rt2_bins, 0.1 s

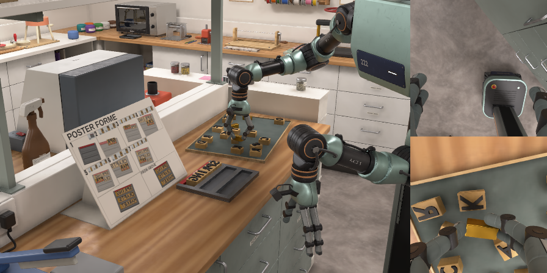R 375 -478 69, 0 0 -100, 69 -73 0, 28, tips 0 -23 145, 12 15 144, -12 29 147. L 497 281 107, 0 0 -100, 0 -100 0, 126, tips 0 75 145, 12 -74 147, -12 -74 147. Base. Camera 1017 1224 760, -27 -89 -36, -96 29 0

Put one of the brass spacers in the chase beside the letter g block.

0 137 136 128 127 127 130 228 128 128 128 128 128 128 128 128 128 128 128 128 128 128 128 0 128 128 128 128 128 128 128 128 128 128 128 128
